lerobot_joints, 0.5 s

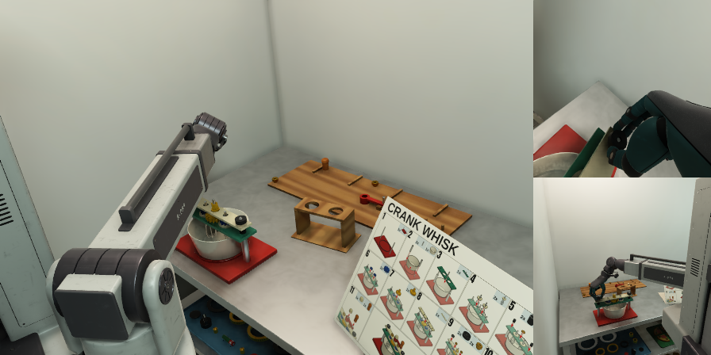R joints -47 92 78 32 -73 -63, 382 516 1013, 0 0 -100, -27 96 0, 22, tips 16 27 122, 24 63 123, 6 64 122, -8 29 64, -17 31 56. Torso joints 696. Base. Camera -40 -710 1701, 42 78 -47, 84 -52 -11
{"j1.pos": -47.4, "j2.pos": 91.8, "j3.pos": 78.3, "j4.pos": 32.4, "j5.pos": -72.9, "j6.pos": -62.5, "grip.pos": 23, "thumb_x.pos": 15.8, "thumb_y.pos": 27.2, "thumb_z.pos": 122.1, "index_x.pos": 23.6, "index_y.pos": 63.2, "index_z.pos": 122.7, "middle_x.pos": 5.8, "middle_y.pos": 64.3, "middle_z.pos": 122.0, "ring_x.pos": -7.8, "ring_y.pos": 28.6, "ring_z.pos": 64.2, "little_x.pos": -16.8, "little_y.pos": 31.0, "little_z.pos": 56.4, "t1.pos": 696.3, "forward.pos": 0.0, "left.pos": 0.0, "turn_left.pos": 0.0}

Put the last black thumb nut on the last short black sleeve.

{"j1.pos": -56.1, "j2.pos": 91.8, "j3.pos": 23.5, "j4.pos": -2.1, "j5.pos": -55.2, "j6.pos": 3.3, "grip.pos": 7, "thumb_x.pos": 15.7, "thumb_y.pos": 41.7, "thumb_z.pos": 117.9, "index_x.pos": 22.5, "index_y.pos": 56.0, "index_z.pos": 120.9, "middle_x.pos": 5.8, "middle_y.pos": 57.9, "middle_z.pos": 120.2, "ring_x.pos": -8.0, "ring_y.pos": 28.7, "ring_z.pos": 63.0, "little_x.pos": -16.2, "little_y.pos": 30.9, "little_z.pos": 57.6, "t1.pos": 696.2, "forward.pos": 0.2, "left.pos": -0.2, "turn_left.pos": 0.0}
